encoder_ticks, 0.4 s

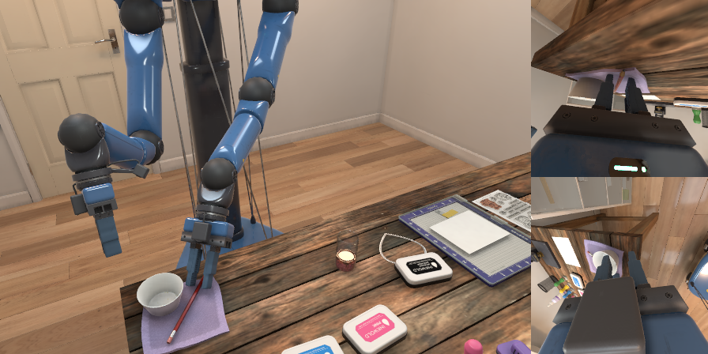R joints 26 25 102 11 -102 61, 593 -421 109, 44 -1 -90, -89 -13 -43, 32. L joints -40 51 31 -1 -37 1, 668 -279 21, 54 -45 -72, 64 77 0, 24. Torso joints 601. Camera 1212 -363 558, -80 35 -49, 42 91 -4
2344,2328,3206,2170,885,2744,32,1591,2626,2398,2040,1624,2055,24,601

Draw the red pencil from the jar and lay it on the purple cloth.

2343,2327,3208,2170,884,2745,32,1592,2575,2519,2042,1549,2055,24,601
